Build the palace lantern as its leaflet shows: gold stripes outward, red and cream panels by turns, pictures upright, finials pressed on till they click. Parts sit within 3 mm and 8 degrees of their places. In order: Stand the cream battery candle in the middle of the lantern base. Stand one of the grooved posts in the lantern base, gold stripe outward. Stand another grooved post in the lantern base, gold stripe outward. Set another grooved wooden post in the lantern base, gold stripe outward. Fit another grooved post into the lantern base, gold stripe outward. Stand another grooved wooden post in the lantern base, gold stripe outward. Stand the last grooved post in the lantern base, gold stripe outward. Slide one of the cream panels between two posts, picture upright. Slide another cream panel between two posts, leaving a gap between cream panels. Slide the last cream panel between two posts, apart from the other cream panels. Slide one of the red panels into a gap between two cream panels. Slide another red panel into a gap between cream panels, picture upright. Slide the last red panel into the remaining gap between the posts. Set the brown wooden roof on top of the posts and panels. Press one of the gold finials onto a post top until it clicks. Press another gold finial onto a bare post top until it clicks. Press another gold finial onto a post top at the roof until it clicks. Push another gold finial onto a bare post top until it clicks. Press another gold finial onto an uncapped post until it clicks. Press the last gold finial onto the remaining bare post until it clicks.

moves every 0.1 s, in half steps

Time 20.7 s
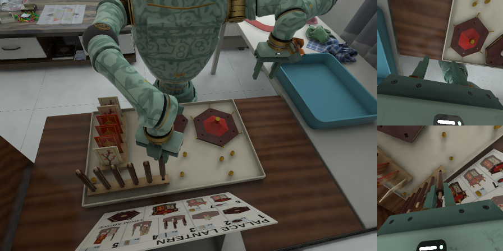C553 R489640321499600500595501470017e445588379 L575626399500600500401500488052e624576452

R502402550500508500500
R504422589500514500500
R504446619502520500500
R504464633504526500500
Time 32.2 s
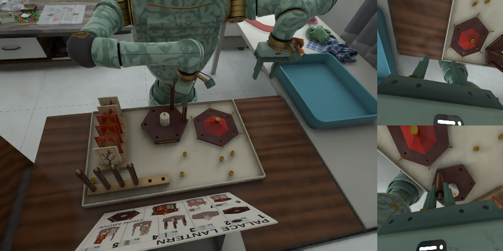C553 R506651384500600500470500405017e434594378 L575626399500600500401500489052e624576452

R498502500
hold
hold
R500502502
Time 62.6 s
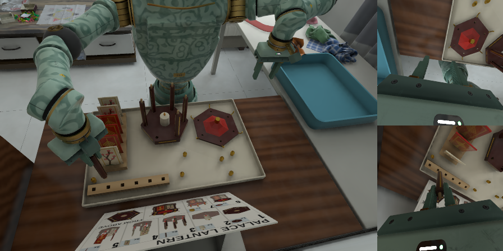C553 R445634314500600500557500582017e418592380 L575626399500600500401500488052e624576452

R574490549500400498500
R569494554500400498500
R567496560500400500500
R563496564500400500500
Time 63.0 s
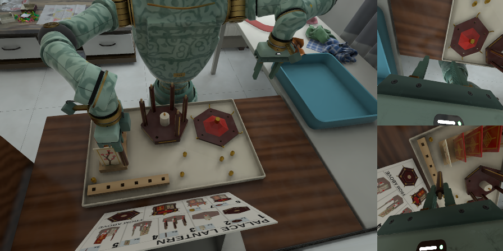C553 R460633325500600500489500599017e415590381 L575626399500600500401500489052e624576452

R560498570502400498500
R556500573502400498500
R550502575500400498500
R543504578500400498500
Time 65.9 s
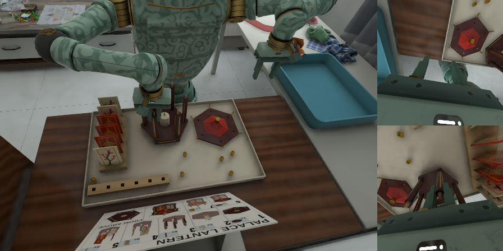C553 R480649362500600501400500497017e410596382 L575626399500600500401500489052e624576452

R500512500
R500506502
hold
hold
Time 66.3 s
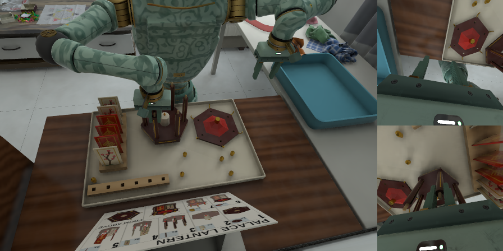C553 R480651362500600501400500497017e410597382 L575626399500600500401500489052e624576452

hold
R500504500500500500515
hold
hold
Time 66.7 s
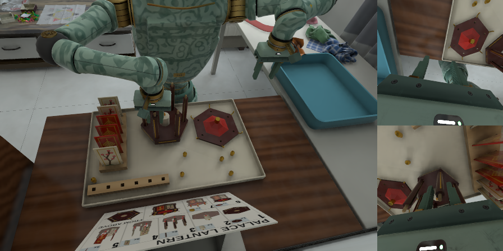C553 R480651362499600501400499496032e410597382 L575626399500600500401500489052e624576452

hold
R498484502
R498460502
R500444504
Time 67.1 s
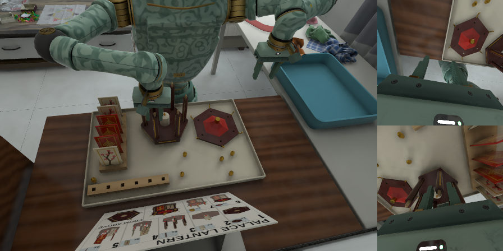C553 R479646362500600501400500497032e410595382 L575626399500600500401500489052e624576452

R501438506500498500500
R498446522500486500490
R495460552500468500500
R487474583500448500500
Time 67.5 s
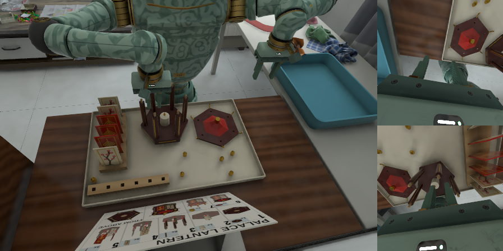C553 R479637367500600501401500486022e409589384 L575626399500600500401500489052e624576452

R475482606500426500500
R456492609500414500500
R437500601500408500500
R415504579502406500500
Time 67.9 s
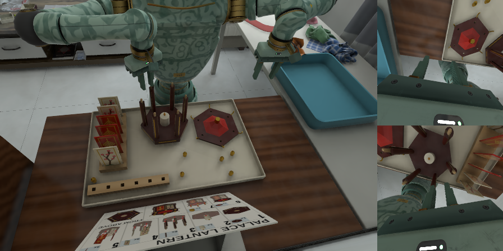C553 R469635390500600499431499428022e399586389 L575626399500600500401500489052e624576452

R395510551502406500500
R386516520502406500500
R384520494500408500500
R392522472500416500500
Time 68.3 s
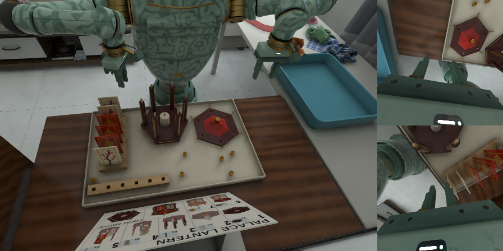C553 R446638392500600499489499401022e378590407 L575626399500600500401500489052e624576452

R405526461500432500500
R429532464500454502500
R460536476500476502500
R483532488
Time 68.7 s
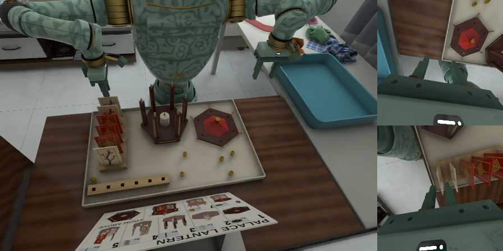C553 R434645386500600500518500402022e369595419 L575626399500600500401500488052e624576452

R494522497
R498512500
hold
hold
hold
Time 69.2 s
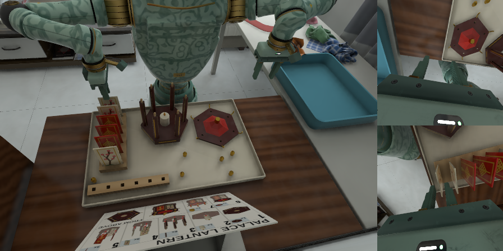C553 R433647386500600500518500402022e369596419 L575626399500600500401500489052e624576452

R500516502
R500532504
R498542504
R498542502
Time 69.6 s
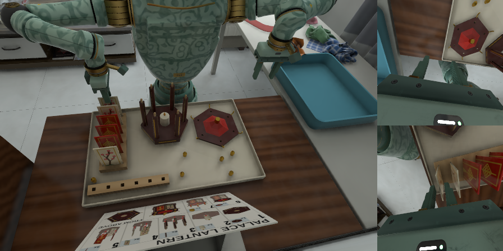C553 R433653386500600500518500402022e368598419 L575626399500600500401500489052e624576452

R500538502
R500528502
R500516502
R500510502500500500478
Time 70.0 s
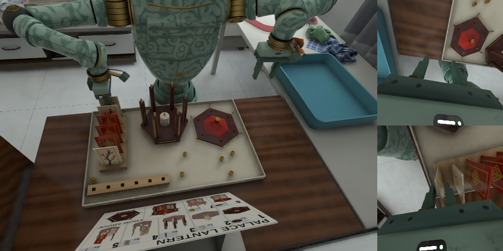C553 R433659386500600500518500402022e368600419 L575626399500600500401500489052e624576452

R500504500
hold
hold
R500498504
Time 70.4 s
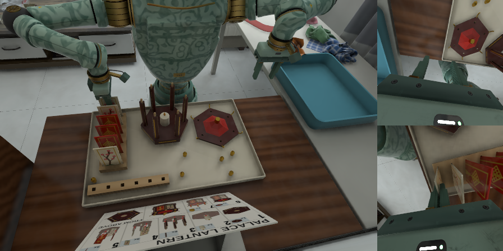C553 R433660386500600500518500402002e368600419 L575626399500600500401500488052e624576452

R500480504
R500456504
R500422504
R502396504
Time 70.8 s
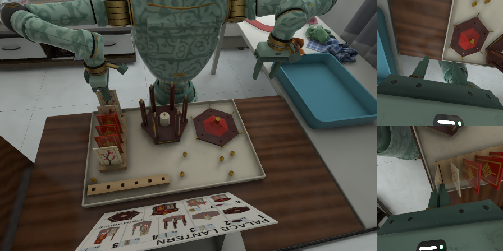C553 R433648387500600500518500402002e368598419 L575626399500600500401500489052e624576452

R510382503
R524382506500498500500e522450474 Le500500500
R547388512e538440457
R569398516e553434444
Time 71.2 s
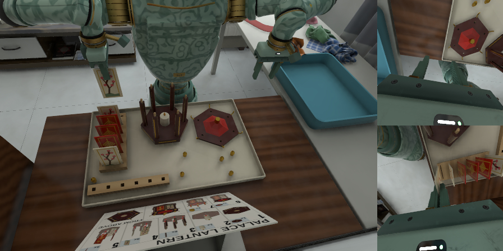C553 R440625388500600500518500402002e372588414 L574626399500600500401500488052e624576452

R585410518
R595418520
R602426525
R606436525
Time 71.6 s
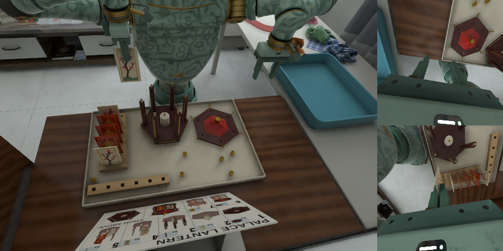C553 R459609392499600500518500402002e388575402 L575626399500600500401500489052e624576452

R610450526
R610466526
R594498522
R571528516
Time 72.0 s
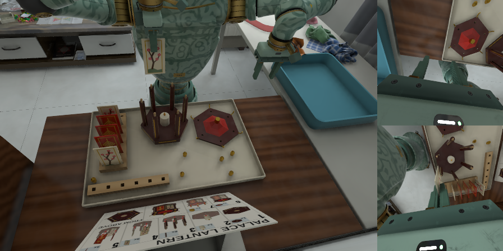C553 R480605397499600500518500402002e408567392 L575626399500600500401500488052e624576452

R538544507
R514546503
R504534500
R502520500
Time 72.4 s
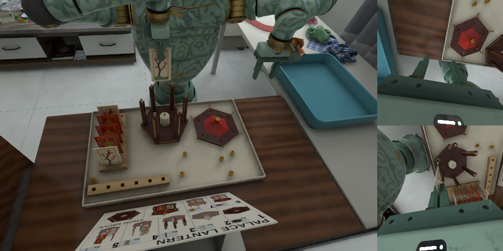C553 R483612397500600500519500402002e412571388 L575626399500600500401500489052e624576452

hold
hold
hold
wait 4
R500504502
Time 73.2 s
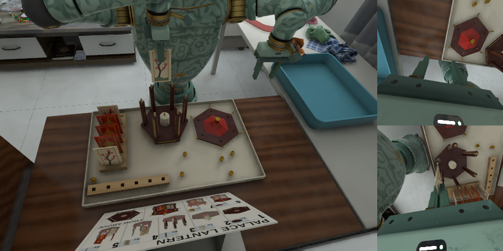C553 R483613397500600500518500402002e412572388 L575626399500600500401500488052e624576452

R500508502
R500514500
R500516500
R500518502
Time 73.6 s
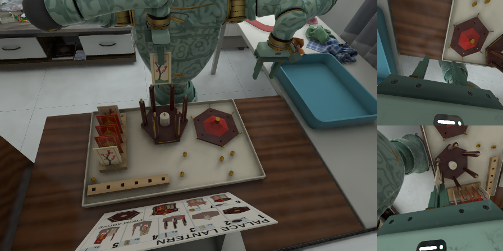C553 R483617397500600500519500402002e412574387 L575626399500600500401500489052e624576452

R500516502
R500514500
R500514500
R498512502
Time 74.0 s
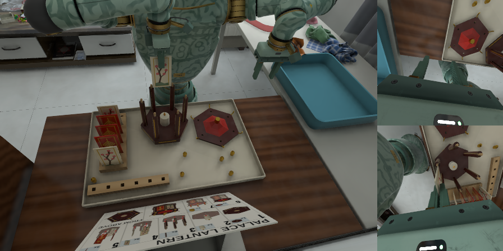C553 R484619397500600500519500402002e412575386 L575626399500600500401500489052e624576452

R498512502
R500508502
R500506500
hold
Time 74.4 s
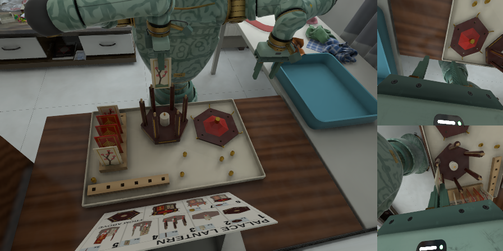C553 R483622397500600500519500402002e412577386 L575626399500600500401500488052e624576452

hold
hold
R500516502
R500534502
R500554500
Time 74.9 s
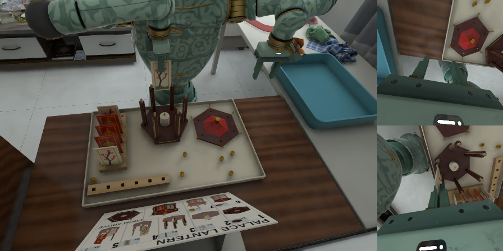C553 R483625397500600500519500402002e412579385 L575626399500600500401500488052e624576452

R500566500
R500578502
R500580502
R498576500
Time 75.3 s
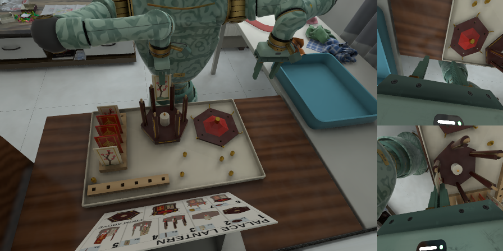C553 R483641397500600500519500402002e412588383 L575626399500600500401500489052e624576452

R498564500
R500548502
R500534502500502500500
R500522502
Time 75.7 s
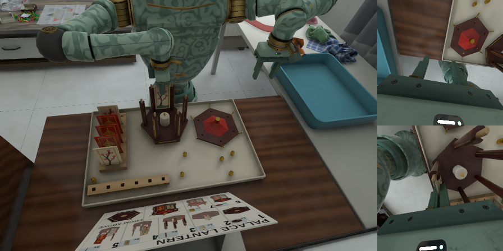C553 R483652397500600500518500402002e412594382 L575626399500600500401500489052e624576452

R500512500
R500508500
R500506500
hold
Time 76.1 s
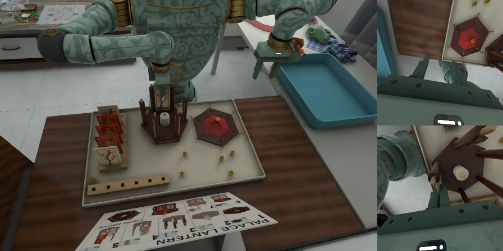C553 R483654397500600500518500402002e412595382 L575626399500600500401500488052e624576452

hold
R500504502500500500518
hold
hold
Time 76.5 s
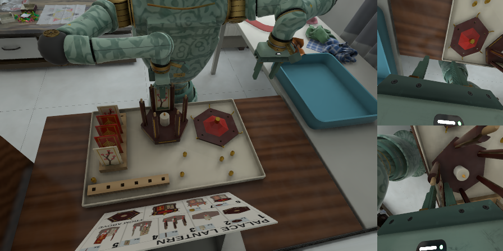C553 R483655397500600500518500402020e412596382 L575626399500600500401500489052e624576452

R500498500
R500494500
R500472500
R500444502
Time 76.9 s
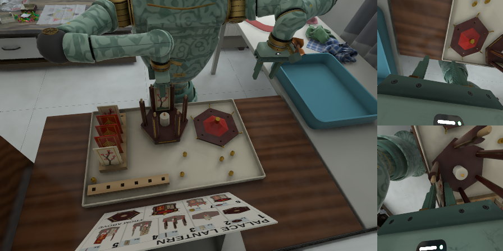C553 R483651397500600500518500402020e412595382 L575626399500600500401500489052e624576452

R500410502
R498386500
R492378499
R480388494
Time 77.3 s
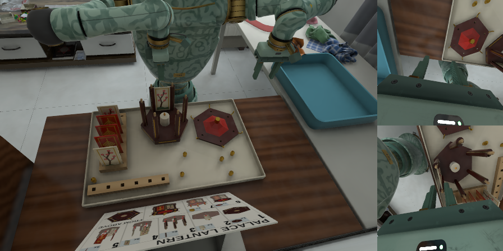C553 R482628397501600500518500402020e411582385 L575626399500600500401500488052e624576452

R450420479
R419456463
R394492450
R384516448
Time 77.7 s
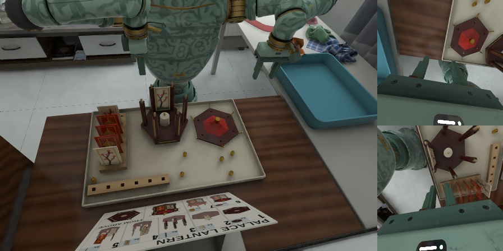C553 R465621389501600500518500402020e396578393 L575626399500600500401500489052e624576452

R384536448
R390552450
R396568453
R407580458
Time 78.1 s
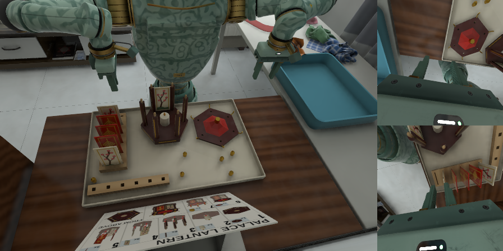C553 R443632379501600501518500402020e378587406 L575626399500600500401500489052e624576452

R431590468
R458592480
R479582492
R492570499
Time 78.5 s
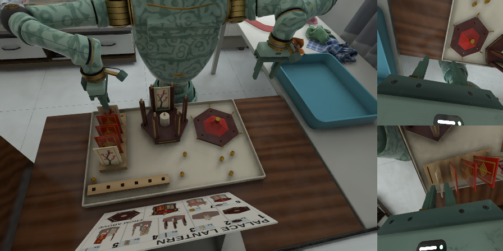C553 R435650375500600501518501402020e373595412 L575626399500600500401500488052e624576452

R498558502
R500550500
R500536500
R500520500
